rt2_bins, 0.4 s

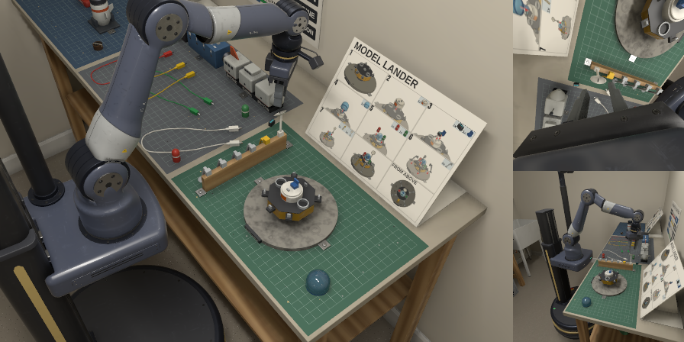R 550 37 183, -9 -1 -100, -71 -70 7, 37. Base. Camera -35 -890 1096, 33 59 -74, 87 -49 -1

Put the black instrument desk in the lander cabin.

0 146 183 72 128 115 67 169 128 128 128
